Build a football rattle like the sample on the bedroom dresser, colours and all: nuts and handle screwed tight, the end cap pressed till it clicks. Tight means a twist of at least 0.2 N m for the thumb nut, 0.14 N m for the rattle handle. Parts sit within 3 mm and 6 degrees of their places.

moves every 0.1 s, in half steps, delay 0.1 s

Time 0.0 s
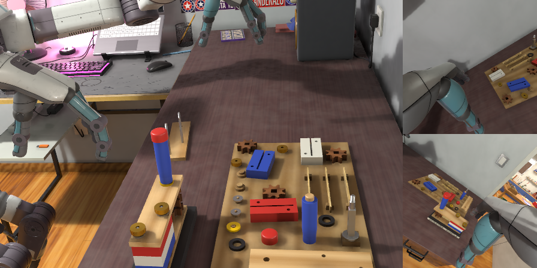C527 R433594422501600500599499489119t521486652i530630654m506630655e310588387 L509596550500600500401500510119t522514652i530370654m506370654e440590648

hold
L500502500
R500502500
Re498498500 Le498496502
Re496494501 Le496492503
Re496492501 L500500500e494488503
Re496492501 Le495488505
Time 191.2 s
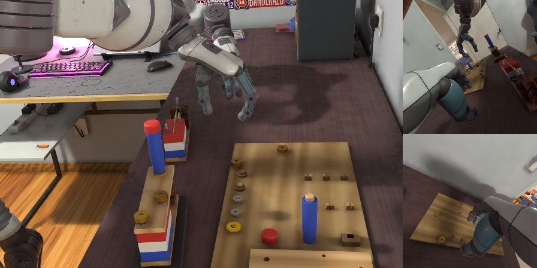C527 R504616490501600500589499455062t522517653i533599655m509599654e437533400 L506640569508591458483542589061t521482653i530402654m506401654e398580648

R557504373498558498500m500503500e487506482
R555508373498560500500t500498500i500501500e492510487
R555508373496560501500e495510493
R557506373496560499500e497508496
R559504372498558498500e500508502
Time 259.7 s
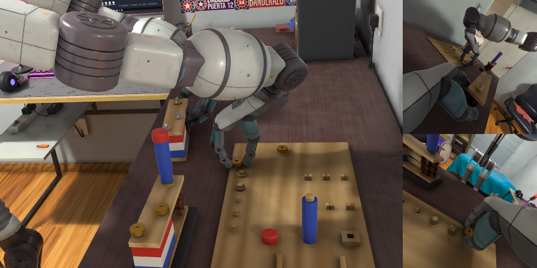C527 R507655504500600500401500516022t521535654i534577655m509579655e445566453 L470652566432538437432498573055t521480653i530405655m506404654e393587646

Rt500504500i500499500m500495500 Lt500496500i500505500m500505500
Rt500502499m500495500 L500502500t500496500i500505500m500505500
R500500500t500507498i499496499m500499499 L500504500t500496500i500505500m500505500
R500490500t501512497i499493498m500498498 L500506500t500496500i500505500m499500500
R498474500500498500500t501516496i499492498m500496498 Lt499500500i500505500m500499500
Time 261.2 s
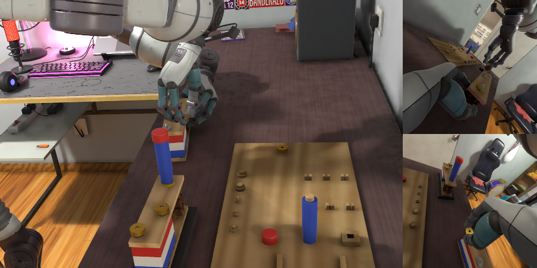C527 R475628519501600501433501426016t521539653i534574655m508576654e451542445 L470653566432538437432498573040t521472653i530415655m506411655e393588646

R442508528498448502500e508460535
R474530513498476502500e505482528
R494530501e500502512
hold
R502498500
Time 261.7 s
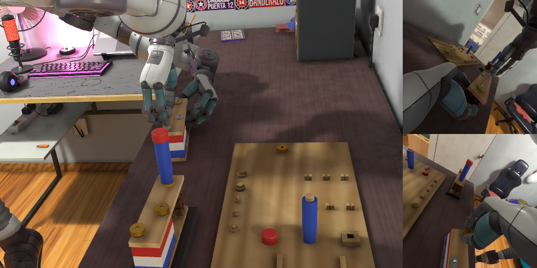C527 R465631523499600500459500409016t521539653i534574655m508576654e452535451 L470653566432538437432498573040t522472653i530415655m506411655e393588646

hold
hold
hold
hold
Ri498492497
hold
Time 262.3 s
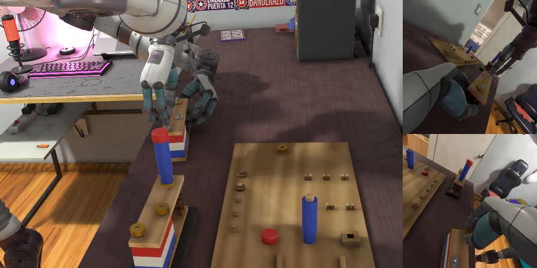C527 R465631524499600500459500409016t521539653i534574655m508576654e452535451 L470653566432538437432498573039t522472653i530415655m506411655e393588646

hold
R501506504
R503514506
R501518506
R500516502
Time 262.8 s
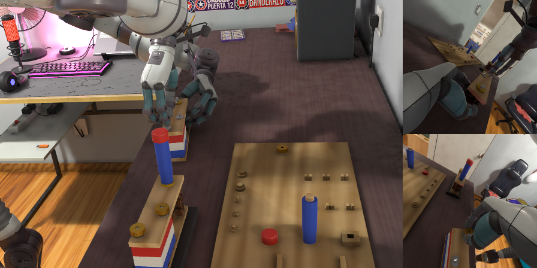C527 R465632524499600500459500409016t521539653i533574655m508576654e452536452 L470653566432538437432498573039t522472653i530415655m506411655e393588646

R500514500
R500514500
hold
hold
hold
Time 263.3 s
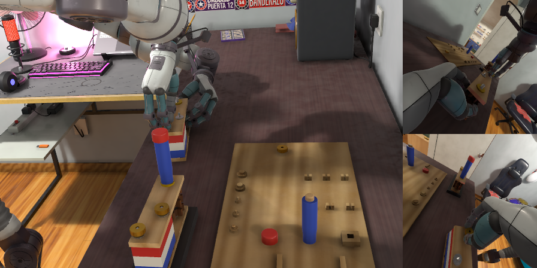C527 R465635524499600500459500409016t521538654i533574655m508575654e452538453 L470653566432538437432498573039t522472653i530415655m506411655e393588646

hold
Lt499489498
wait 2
R500506500502532500500
R500506498500564500500e496524478
R500506498500584502500
R500504500500586502500e491528461
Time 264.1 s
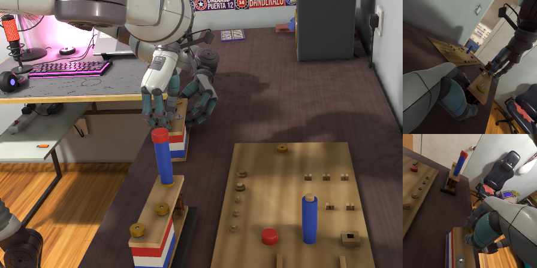C527 R465635524500600501441500419016t521538654i533573655m508575654e452540451 L470653566432538437432498573039t522472653i530415655m506411655e393588646

R500504498500586502500
R500504500500586502500e487524445
R498504500500586502500
R498504500502586500500e482518430
R498504500502584500500
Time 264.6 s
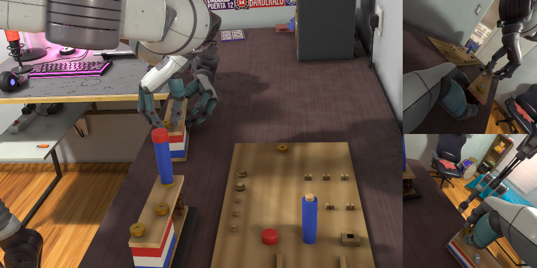C527 R465635524500600500402500479016t521538653i533573655m508575654e449546439 L470653566432538437432498573039t522472653i530415655m506411655e393588646

R498504500502584502500e474514419
R498504500502586502500
R498504500502586502500e469508414
R498504500502586502500
R498504500502586502500e465498417
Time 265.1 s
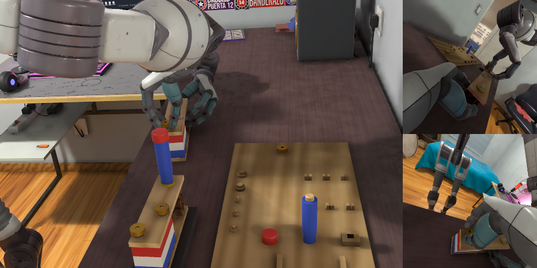C527 R465635524500600500413501550016t521538654i533573655m508575654e444549420 L470653566432538437432498573039t522472653i530415655m506411655e393588646

R498504500502586500500
R498504502502584500500e468482428
R498504502502580500500
R498502502504574499500e480464453
R498504500502568500500
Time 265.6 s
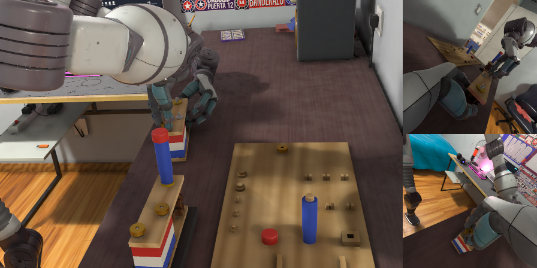C527 R465635524500600499467501595015t521538654i533573654m508575653e437545403 L470653566432538437432498573039t521472653i530415655m506411655e393588646

R498504500502562500500e489472473
R498504502502556500500e488494478
R498504502502554500500
R498504502500556500500
R498504502500556500500
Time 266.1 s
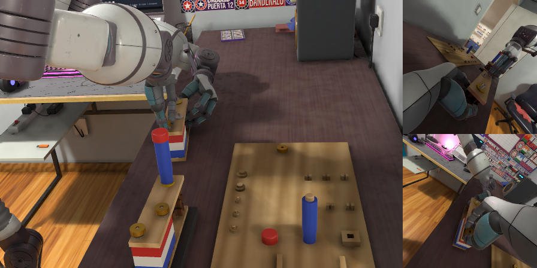C527 R465635524500600500519500598015t520538654i533572654m508575653e434540397 L470653566432538437432498573039t521472653i530415655m506411655e393588646

R498504502500562498500
R498504502500570498500
R500504502500578498500
R500502502500584498500e488578522
R501502504500586498500 Lm501506497
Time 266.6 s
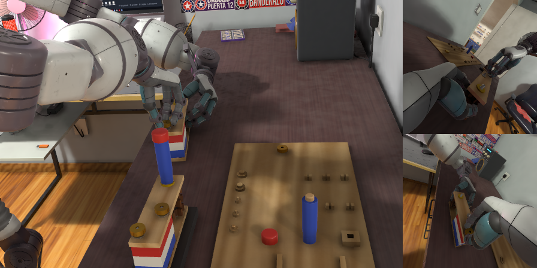C527 R465635525499600500564501577015t520538654i533572654m508575654e429555394 L470653566432538437432498573039t521472653i530415655m506411655e393588646

R501502504498586498500e507564554
R500504502498584498500
R500502502498584498500e517558576
R500502502498586498500
R502502502496586501500e517556590
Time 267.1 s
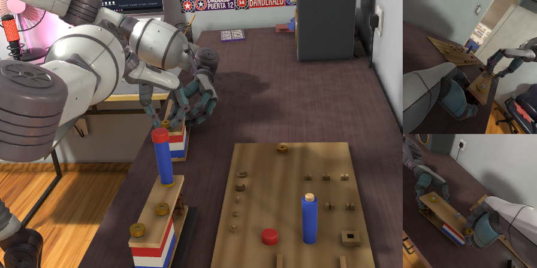C527 R465635525499600501600501508015t520538654i533572654m508575654e429571406 L470653566432538437432498573039t521473653i530415655m506411654e393588646

R502502502496586501500
R500502502496586501500e514542593
R498504502496580501500e539484585
R500502502496570501500e567418572
R502502502496560501500e572392563
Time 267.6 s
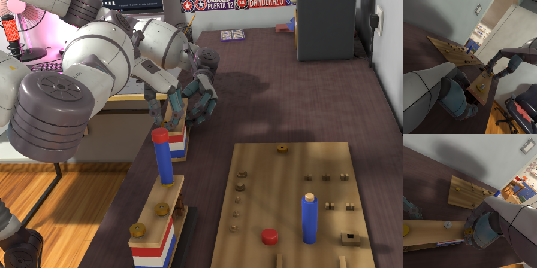C527 R465635525499600502584502445015t520538654i533573654m508575654e433581426 L470653566432538437432498573039t521473653i530415655m506411654e393588646

R502502500496548501500e551418550
R502502500496528503500
R500502500
hold
hold
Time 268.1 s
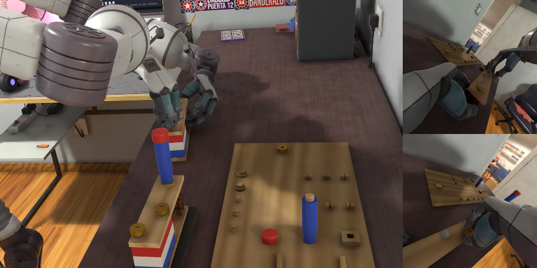C527 R465635525500600500556500417015t520539653i533573654m508576654e443565436 L470653566432538437432498573039t521473653i530415655m506411654e393588646

Rt504511497i500495498m500496499e506484501 Lt501489498m500505499
R500502500500498500500t501504499i500498499m500499499
Rt500499500i500501500m500501500e506480501
R500502500500498500500
R502502500500492502500t500499500i499501500m500501500
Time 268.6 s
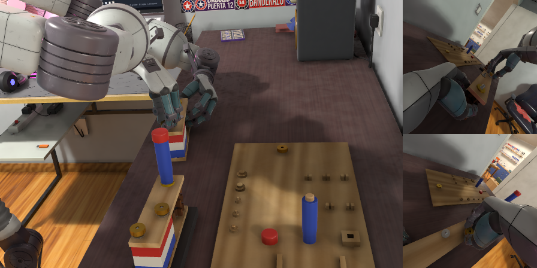C527 R465635525499600500557500418017t520538653i534573654m508576654e444563436 L470653566432538437432498573039t522473653i530415655m506411654e393588646

R500502500500482502500t500499500i499501500m500501500
R500490498500472500500t500497500i500503500m500503500
R500482498500462500500t501494500i500509500m500507500
R500482500502444500500t501493500i500512500m500508501e505448459
R500492500502428500500t501496500i500508500m501505501e501440445
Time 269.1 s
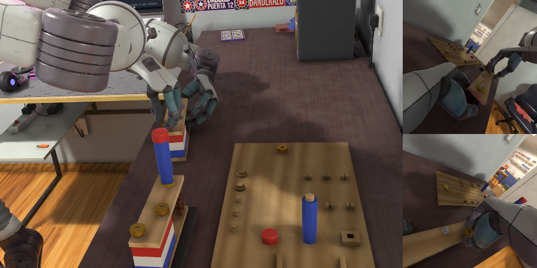C527 R465634525499600499571500429024t520534654i533578654m508580654e445558433 L470653566432538437432498573040t522473653i530415655m506411654e393588646

R500498498502418500500i500503500e494440432
R500500498502416500500t501501500
R500500498502416500500e483450424
R500500498504416501500
R500498498504416501500e475448425
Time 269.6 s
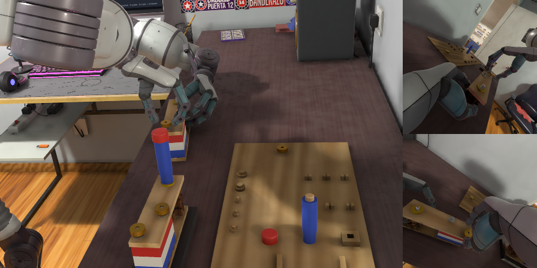C527 R465633525500600498599500489034t521531654i533585654m509585655e444544419 L470653566432538437432498573039t522473653i530415655m506411654e393588646

R500500498504416501500
R500500498504416501500e478444443
R500502498504416501500
R502498498504416501500e492426475
R502500500504416501500
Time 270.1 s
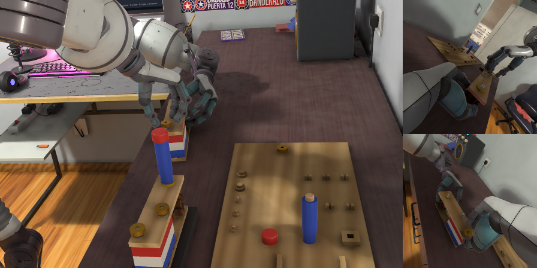C527 R465633525500600499586500552034t521531654i533585654m509585655e439531404 L470653566432538437432498573039t522473653i530415655m506411654e393588646

R502498500503422504500e517380542
R502500500503426504500e526362581
R506496501502444502500e524370595
R506498499502466502500e518408580
R504500497500484502500e512442559
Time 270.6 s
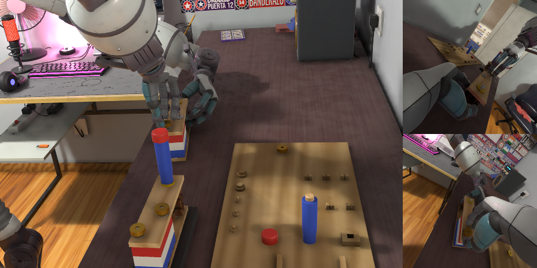C527 R465633525501600500530499595034t521531654i533585654m509585655e443504415 L470653566432538437432498573039t522473653i530415655m506411654e393588645

R504502497498490500500e506484521
R504500499498490500500e500520486
R500500500500488502500e494538466
R498500500500486502500
R500498500502486500500e494532475
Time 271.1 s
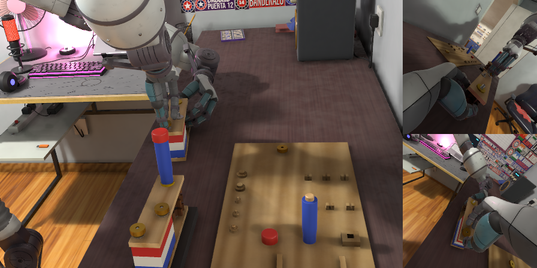C527 R466633525501600500519500598034t521531654i533585654m509585655e444502418 L470653566432538437432498573039t522473653i530415655m506411654e393588646

R498502502500486500500
R498502500500486500500
R498500500500488502500
R500500498500488502500
R502498500500488500500
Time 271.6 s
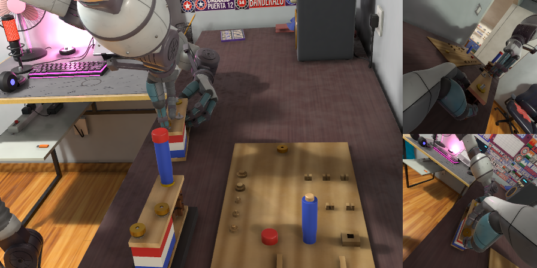C527 R465633525500600500507500600034t521531654i533585654m509585655e442512411 L470653566432538437432498573039t522473653i530415655m506411654e393588646

R500502502500476500500
R500500502502458500500e492576479
R498502500502442502500
R502500500502430500500e504574513
R502500502500420500500
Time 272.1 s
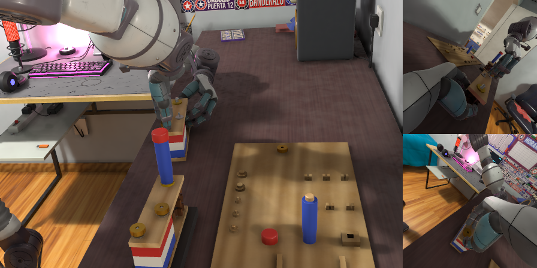C527 R465633525500600501478499598034t521531654i533585654m509585655e441527406 L470653566432538437432498573039t522473653i530415655m506411654e393588646

R503500504500416500500e524540559
R501500504498416500500
R500500502498416500500e530514580
R500500502498416500500
R502502502498416500500e529500588
